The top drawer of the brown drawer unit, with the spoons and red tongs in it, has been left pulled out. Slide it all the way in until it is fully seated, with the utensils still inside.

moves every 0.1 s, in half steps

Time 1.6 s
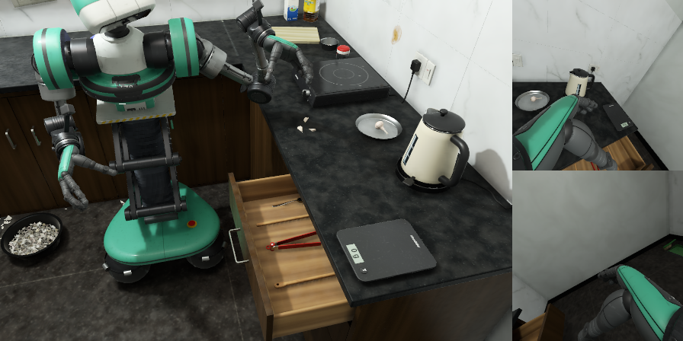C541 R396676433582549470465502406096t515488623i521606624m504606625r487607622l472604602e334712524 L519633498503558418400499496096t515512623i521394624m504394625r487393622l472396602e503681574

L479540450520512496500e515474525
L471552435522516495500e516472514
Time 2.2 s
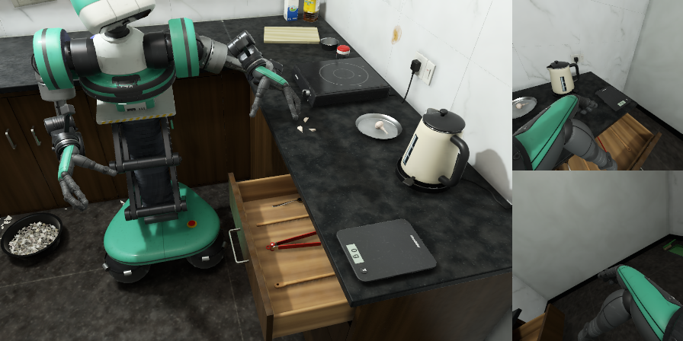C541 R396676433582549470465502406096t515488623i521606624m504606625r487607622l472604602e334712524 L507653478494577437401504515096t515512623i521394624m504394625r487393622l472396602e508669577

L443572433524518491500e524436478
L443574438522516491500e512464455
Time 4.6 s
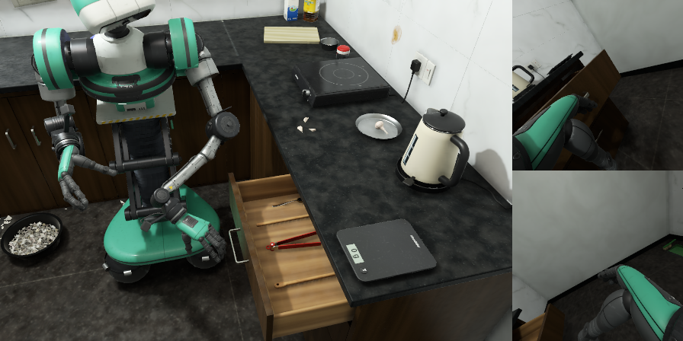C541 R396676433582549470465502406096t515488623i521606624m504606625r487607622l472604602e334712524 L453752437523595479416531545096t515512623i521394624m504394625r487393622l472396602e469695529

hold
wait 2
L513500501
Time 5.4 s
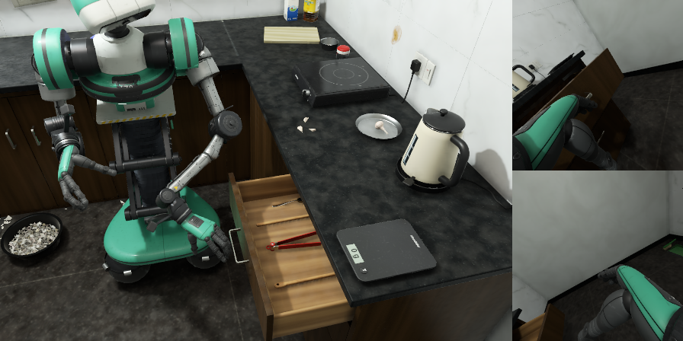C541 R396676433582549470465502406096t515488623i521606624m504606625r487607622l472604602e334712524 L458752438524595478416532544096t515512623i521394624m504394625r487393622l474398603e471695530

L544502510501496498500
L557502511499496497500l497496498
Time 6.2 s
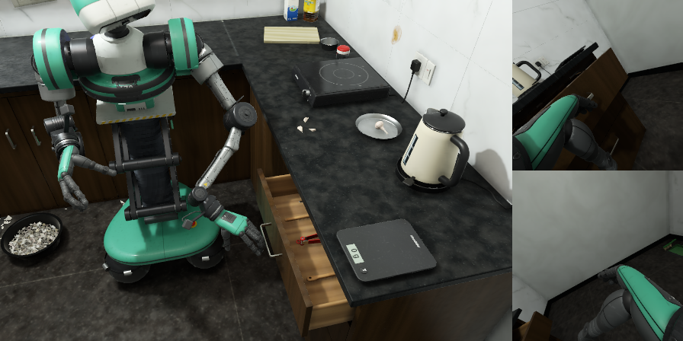C541 R396676433582549470465502406096t515488623i521606624m504606625r487607622l472604602e334712524 L486753443528594479415535540096t515512623i521394624m504394625r488393622l474398603e484692539

L598498522499492497500l493494497e535480523
L597500524498492495500l493494496e534480522
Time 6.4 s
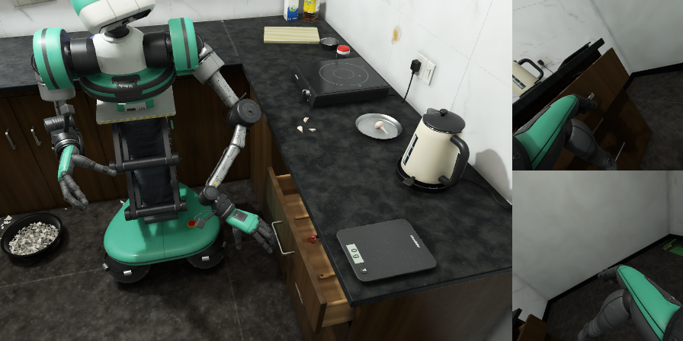C541 R396676433582549470465502406096t515488623i521606624m504606625r487607622l472604602e334711524 L498753445530593480414536537096t515512623i521394624m504394625r488393622l472396602e489689542

L597500524498492495500e532482522
L585500520499494497500l498498499e524486520
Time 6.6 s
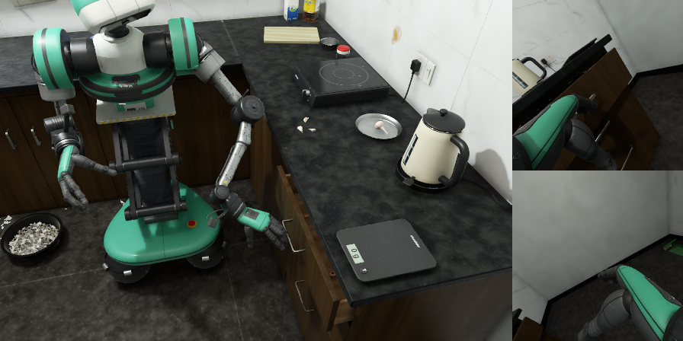C541 R396676433582549470465502406096t515488623i521606624m504606625r487607622l472604602e334712524 L504753447532592480414538536096t515512623i521394624m504394625r490396622l468393601e491688543

L576500518499494497500l499499499e519488516
L558502514r497496499l501499499
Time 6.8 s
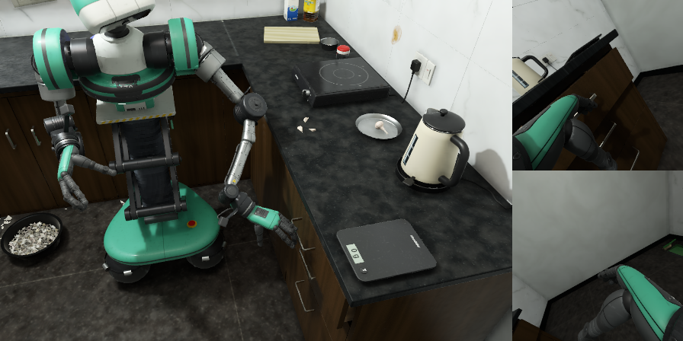C541 R396676433582549470465502406096t515488623i521606624m504606625r487607622l472604602e334711524 L512753448533592480414538534096t515512623i521394624m504394625r490396622l468393601e493687545

L543502512r496495499l503502501
L523500507500498500500l504503502
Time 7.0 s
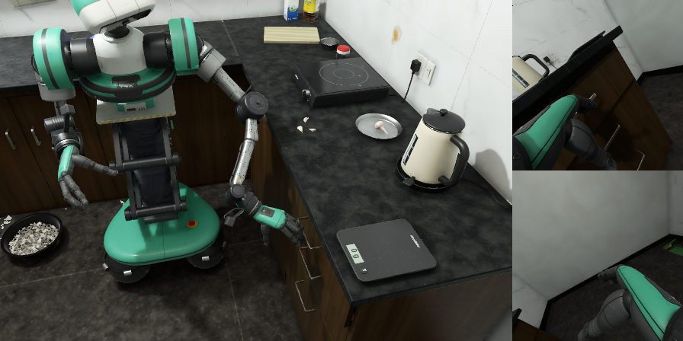C541 R396676433582549470465502406096t515488623i521606624m504606625r487607622l472604602e334712524 L516754449534592480414539534096t515512623i521394624m504394625r489395622l469393600e494686546

Lr496495499
hold
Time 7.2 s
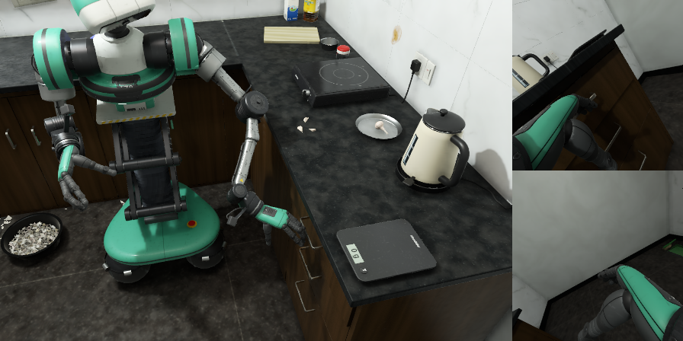C541 R396676433582549470465502406096t515488623i521606624m504606625r487607622l472604602e334712524 L517754449534592480414539534096t515512623i521394624m504394625r488394622l471395602e494686546

hold
L505498503r497496498
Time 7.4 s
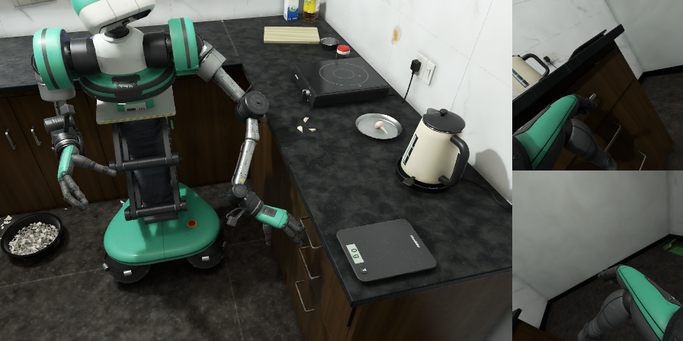C541 R396676433582549470465502406096t515488623i521606624m504606625r487607622l472604602e334712524 L517754449534592480414539534096t515512623i521394624m504394625r488394622l472396602e494686546

L511498505
L514498507r497495498
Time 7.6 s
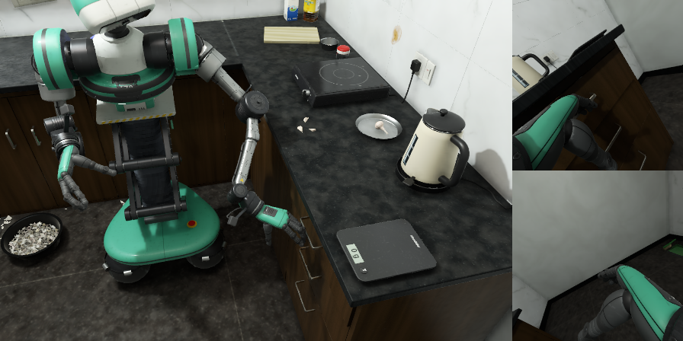C541 R396676433582549470465502406096t515488623i521606624m504606625r487607622l472604602e334712524 L518753449534592480414539534096t515512623i521394624m504394625r488395622l472396602e494686546

L514500507
L515500505r497493498
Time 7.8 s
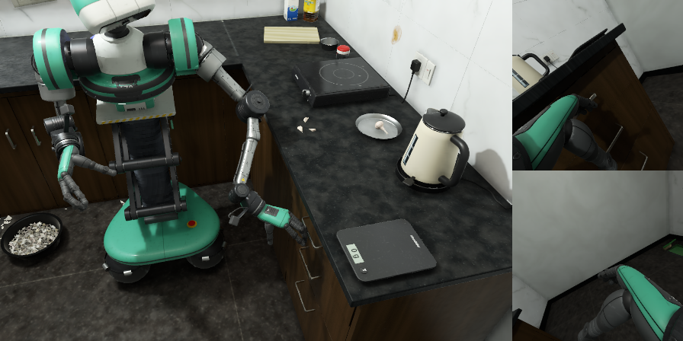C541 R396676433582549470465502406096t515488623i521606624m504606625r487607622l472604602e334712524 L519754450534592480414539534096t515512623i521394624m504394625r488394622l472396602e494686546

L515500505
L515500505r497494498
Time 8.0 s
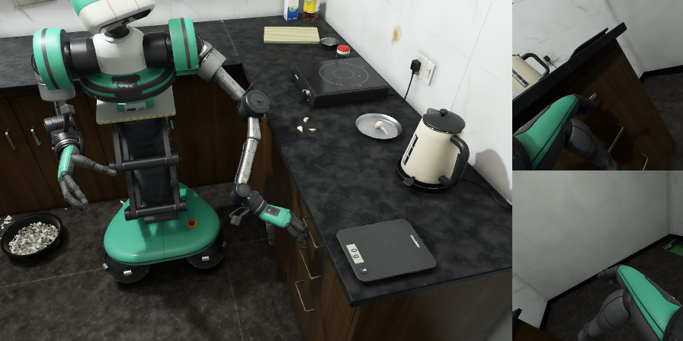C541 R396676433582549470465502406096t515488623i521606624m504606625r487607622l472604602e334712524 L520754450534592480414539534096t515512623i521394624m504394625r488395622l472396602e495686547

L515500505
L519500507r496492498
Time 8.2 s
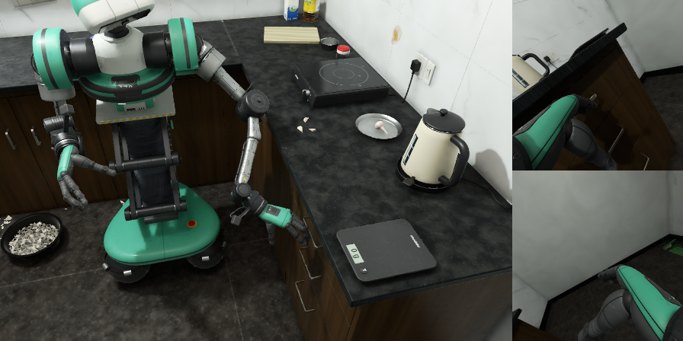C541 R396676433582549470465502406096t515488623i521606624m504606625r487607622l472604602e334712524 L520753450534592480414539534096t515512623i521394624m504394625r488397622l472396602e495685547

L500500500500500500500r496491498
L497502501r496489497
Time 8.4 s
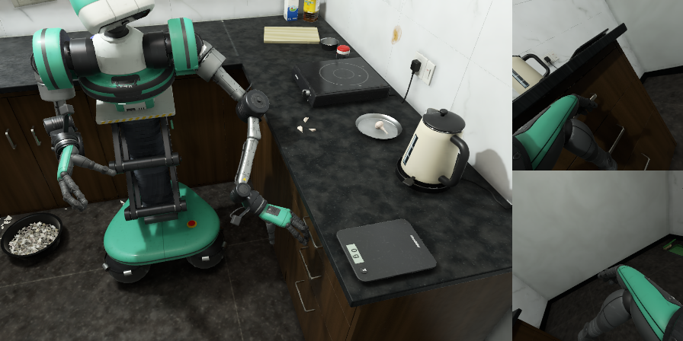C541 R396676433582549470465502406096t515488623i521606624m504606625r487607622l472604602e334712524 L520753450534592480415539534096t515512623i521394624m504394625r487395622l472396602e495685547

Lr496489497
hold
hold
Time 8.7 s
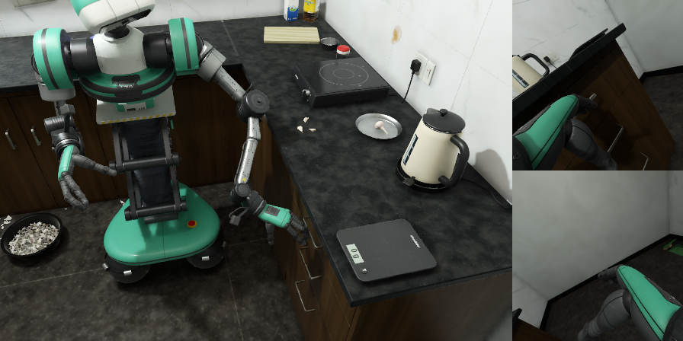C541 R396676433582549470465502406096t515488623i521606624m504606625r487607622l472604602e334712523 L519754450534592480414539534096t515512623i521394624m504394625r487393622l472396602e495686547

L506498501500498500500r497492497
L504498502r497492497
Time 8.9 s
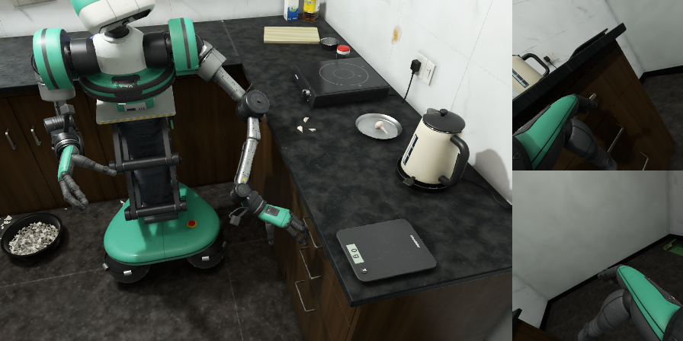C541 R396676433582549470465502406096t515488623i521606624m504606625r487607622l472604602e334712524 L519754450534592480414539534096t515512623i521394624m504394625r487393622l472396602e494686547

L489498499
L469496496501500503500
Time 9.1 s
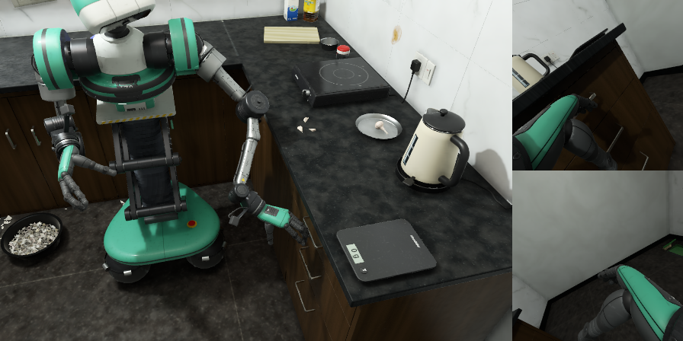C541 R396676433582549470465502406096t515488623i521606624m504606625r487607622l472604602e334712524 L518754450534592480414539533096t515512623i521394624m504394625r485388620l472396602e494686547

L439492493501502503500
L415488493501504503500r502503501
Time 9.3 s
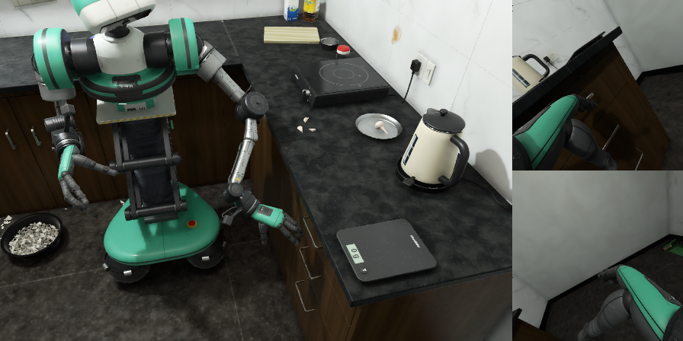C541 R396676433582549470465502406096t515488623i521606624m504606625r487607622l472604602e334712523 L511753449533592480414538534096t515512623i521394624m504394625r484386619l472396602e493687546

L402480498500506504500r503507502
R500500500 L400472506502506505500e495504497
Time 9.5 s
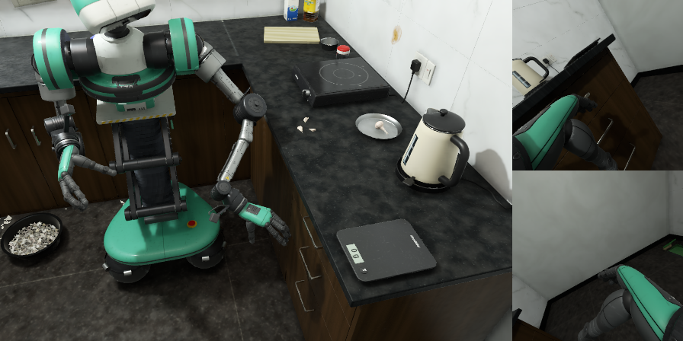C541 R396676433582549470465502406096t515488623i521606624m504606625r487607622l472604602e334712524 L501750449531593479414537536096t515512623i521394624m504394625r487391621l472396602e492688546

L409468515e498500499
L423468517501504503500
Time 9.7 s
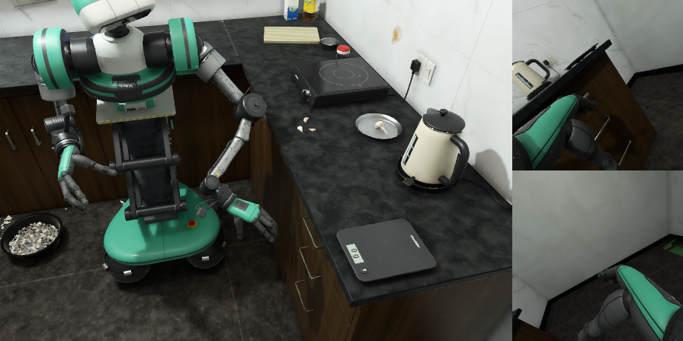C541 R396676433582549470465502406096t515488623i521606624m504606625r487607622l472604602e334712524 L492747451530593479414536537096t515512623i521394624m504394625r487392621l472396602e492688546

L444474516
L464480512502502501500r500501500
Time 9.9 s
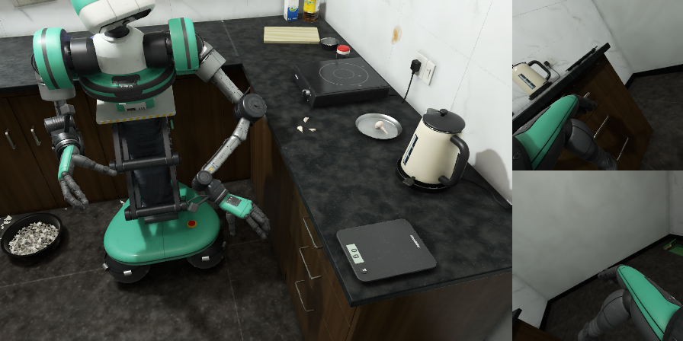C541 R396676433582549470465502406096t515488623i521606624m504606625r487607622l472604602e334712524 L487744452529593479414535538096t515512623i521394624m504394625r487392621l472396602e492689546

L480490506
hold
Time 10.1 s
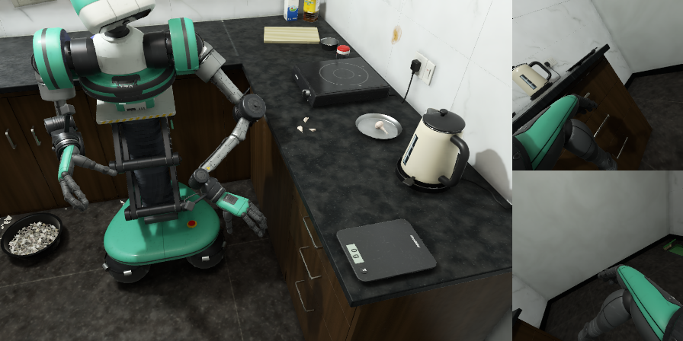C541 R396676433582549470465502406096t515488623i521606624m504606625r487607622l472604602e334712524 L485743453529593479415535538096t515512623i521394624m504394625r487393621l472396602e491689546

hold
hold
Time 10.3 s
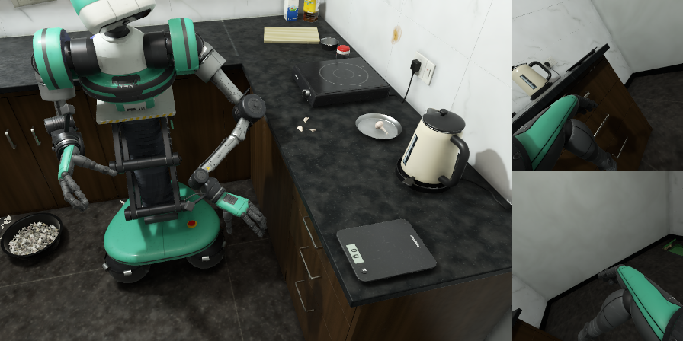C541 R396676433582549470465502406096t515488623i521606624m504606625r487607622l472604602e334712524 L485744453529593479415535538096t515512623i521394624m504394625r487393621l472396602e491689546

hold
hold
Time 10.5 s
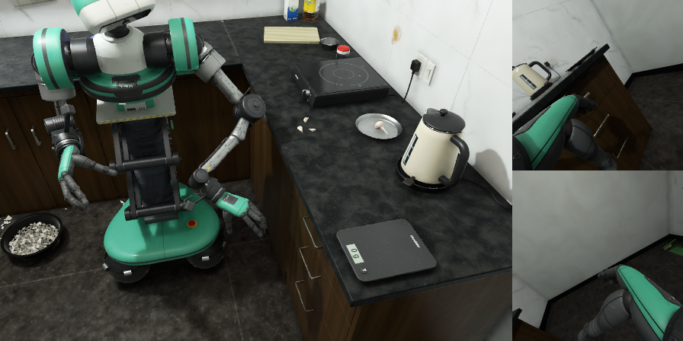C541 R396676433582549470465502406096t515488623i521606624m504606625r487607622l472604602e334712524 L485743453529593479415535538096t515512623i521394624m504394625r487393621l472396602e491689546

hold
hold
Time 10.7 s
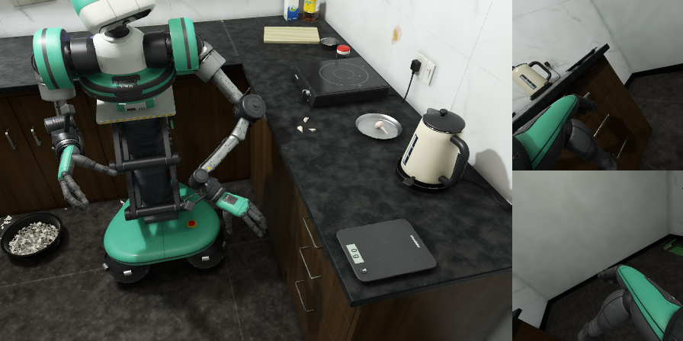C541 R396676433582549470465502406096t515488623i521606624m504606625r487607622l472604602e334712524 L485743453529593480415535538096t515512623i521394624m504394625r487393621l472396602e491689546

hold
hold
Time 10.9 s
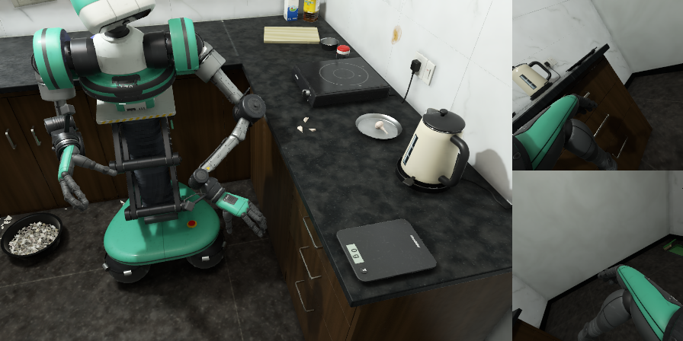C541 R396676433582549470465502406096t515488623i521606624m504606625r487607622l472604602e334712524 L485743453529593480415535538096t515512623i521394624m504394625r487393621l472396602e491689546

done
